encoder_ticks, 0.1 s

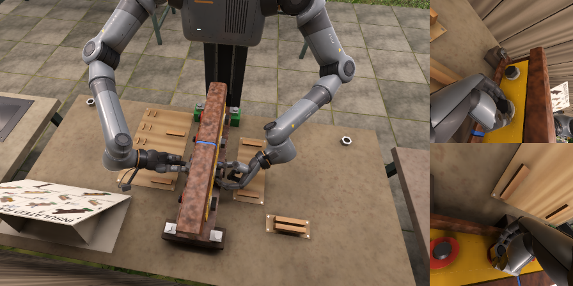R joints 42 44 -48 78 121 -75 127, 553 -57 112, 2 100 1, -50 1 -87, 30, tips 16 23 123, 25 68 124, 6 71 125, -13 41 57. L joints 16 48 -39 105 91 -26 75, 554 61 116, -1 -100 -1, -77 0 64, 30, tips 18 -23 123, 25 -69 124, 6 -71 125, -13 -42 57. Torso joints 696. Base. Camera 840 87 795, -51 -8 -86, -15 99 0
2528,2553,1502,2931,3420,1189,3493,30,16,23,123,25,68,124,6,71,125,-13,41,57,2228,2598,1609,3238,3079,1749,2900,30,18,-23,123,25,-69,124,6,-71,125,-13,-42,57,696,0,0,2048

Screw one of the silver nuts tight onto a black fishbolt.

2580,2488,1494,2780,3492,1051,3583,16,19,55,112,25,54,120,6,53,118,-13,41,57,2133,2471,1740,3192,3196,1740,2486,15,20,-54,113,25,-56,120,6,-53,118,-13,-42,57,696,0,0,2048
